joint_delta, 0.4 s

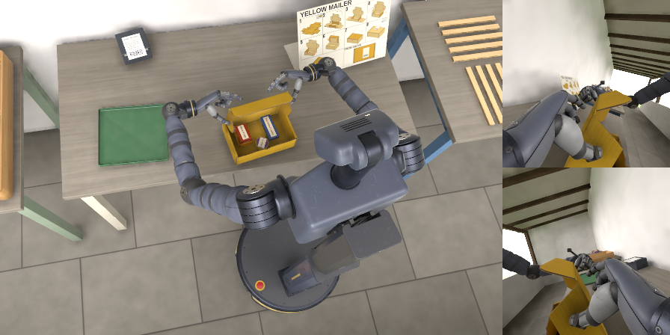R joints 32 24 -28 73 121 -77 -34, 496 -52 197, -53 75 -39, 59 66 47, 56, tips 15 -3 124, 15 93 126, 6 44 74, -10 40 66, -21 39 60. L joints 32 26 -19 66 120 -91 -35, 498 131 197, -56 -73 -39, -56 68 -47, 55, tips 14 2 124, 15 -93 126, 6 -43 74, -10 -40 66, -22 -39 59. Torso joints 742. Base. Camera -162 412 1534, 30 -18 -94, -36 -93 6

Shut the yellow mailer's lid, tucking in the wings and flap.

R427516529607464532371494t500506500i500500500r500500500l500500500 L418516540617479530374496t501495501i500501500m500500500r500500501l500500500 B500500500
